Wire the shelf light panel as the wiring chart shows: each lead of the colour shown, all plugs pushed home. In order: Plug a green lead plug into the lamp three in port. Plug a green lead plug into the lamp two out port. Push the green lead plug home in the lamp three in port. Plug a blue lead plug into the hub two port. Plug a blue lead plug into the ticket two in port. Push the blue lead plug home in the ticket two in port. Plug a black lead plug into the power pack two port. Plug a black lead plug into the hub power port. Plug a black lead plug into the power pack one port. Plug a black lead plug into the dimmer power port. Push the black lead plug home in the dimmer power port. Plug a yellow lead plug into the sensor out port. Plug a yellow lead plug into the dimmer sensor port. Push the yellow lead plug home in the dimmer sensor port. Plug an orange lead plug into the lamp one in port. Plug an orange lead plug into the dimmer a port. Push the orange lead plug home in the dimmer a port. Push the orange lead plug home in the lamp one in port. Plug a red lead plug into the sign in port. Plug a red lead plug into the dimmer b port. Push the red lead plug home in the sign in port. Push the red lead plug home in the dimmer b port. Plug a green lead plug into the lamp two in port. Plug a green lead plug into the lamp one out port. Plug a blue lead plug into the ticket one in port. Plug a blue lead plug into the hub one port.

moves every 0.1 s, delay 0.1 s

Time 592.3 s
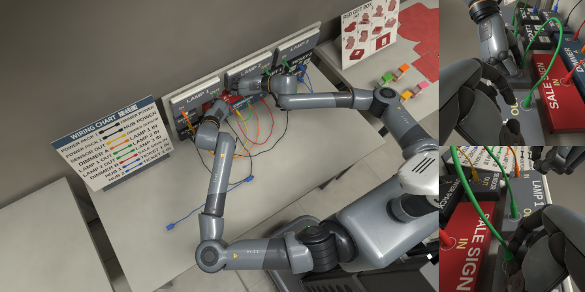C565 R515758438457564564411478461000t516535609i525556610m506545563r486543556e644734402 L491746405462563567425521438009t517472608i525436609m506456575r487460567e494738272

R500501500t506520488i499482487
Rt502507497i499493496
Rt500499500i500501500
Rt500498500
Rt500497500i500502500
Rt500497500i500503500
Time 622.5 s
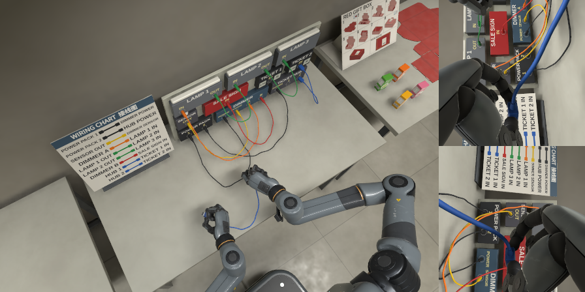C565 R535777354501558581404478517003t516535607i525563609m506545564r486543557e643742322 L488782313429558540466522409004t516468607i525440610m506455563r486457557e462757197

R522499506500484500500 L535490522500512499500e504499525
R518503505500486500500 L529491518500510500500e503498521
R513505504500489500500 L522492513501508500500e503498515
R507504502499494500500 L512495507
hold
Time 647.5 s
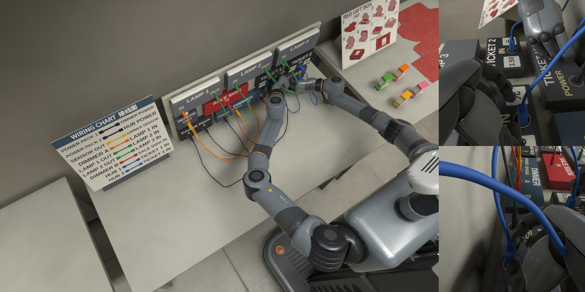C565 R586812481451553569413478455003t516535607i525563609m506545564r486543557e673766389 L556779460461555574421522443015t517476608i526432609m506456574r487460566e528746328

L500490487e485486492
Le495495497
Lt501500500
hold
R499499500
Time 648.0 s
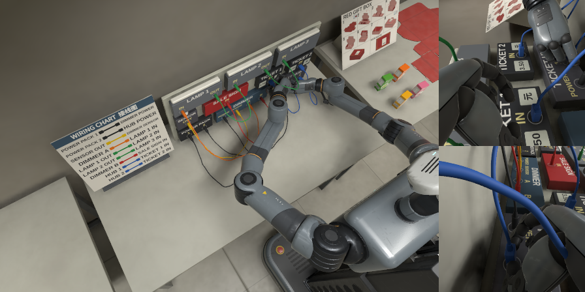C565 R586812481451553569413478455003t516535607i525563609m506545564r486543557e673766389 L556774454461555574421522443015t517475608i526432609m506456575r487460567e522741324

R501498497501500501500
R504497494
R503496497502500501500
R501498502 L501499500
hold
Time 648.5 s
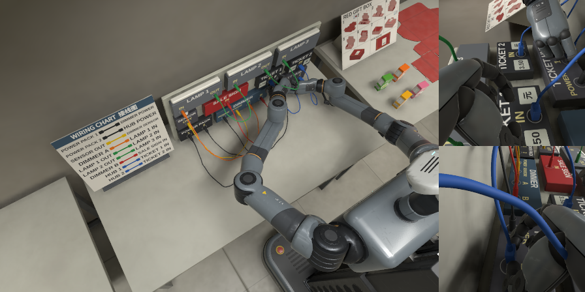C565 R586811479450551570414478455003t516535607i525563609m506545564r486543557e675767388 L556774454461555574421522442015t518475608i526432609m506456575r487460567e522741324

hold
hold
hold
hold
hold
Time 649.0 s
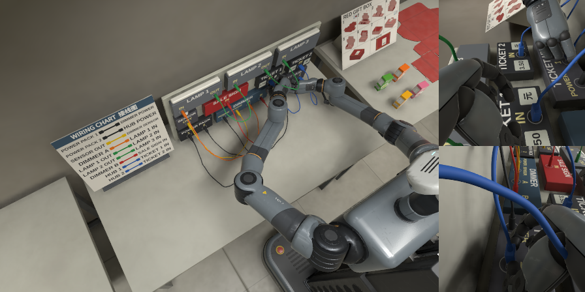C565 R586811480450551570414478455003t516535607i525563609m506545564r486543557e675767388 L556774454461555574421522442015t518475608i526432609m506456575r487460567e522741324

R500499499
hold
R501499499
hold
hold
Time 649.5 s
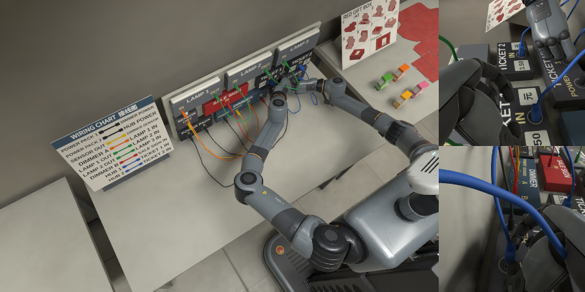C565 R586811480450551570414478455003t516535607i525563609m506545564r486543557e675767388 L556774454461555574421522443015t518475608i526432609m506456575r487460567e522741324

hold
R498500501
R497500502
R497500503499500500500
R497500503
R497499504
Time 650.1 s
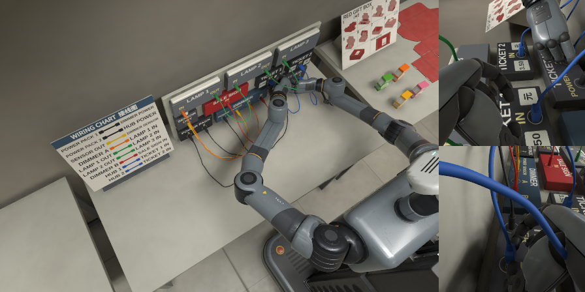C565 R586811480450552570414477455003t516535607i525563609m506545564r486543557e674767389 L557774454461555574421522443015t518475608i526432609m506456575r487460567e522741324

R497499505 L499500500
R497500506
R496499506
R496499507
hold
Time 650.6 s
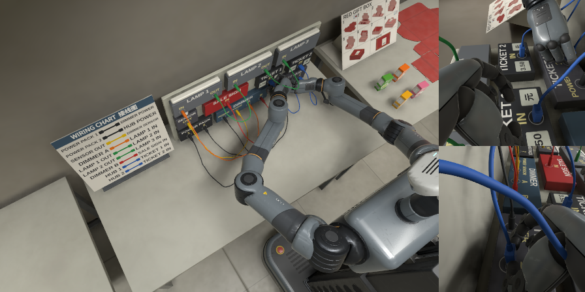C565 R586811481450552569414477455003t516535607i525563608m506545564r486543557e673767389 L557773454461555574421522443015t518475608i526432609m506456575r487460567e522740324

hold
R498499503 L498502501
R501499499
R503500495
R504500493
R503500496 L502499500
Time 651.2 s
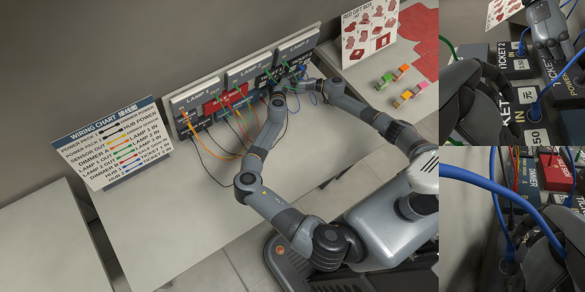C565 R586811480450552570414477455003t516535607i525563609m506545564r486543557e675767388 L556774454461555574421522442015t518475608i526432609m506456575r487460567e522741324

R500500501
hold
R498501501
R499500500
hold
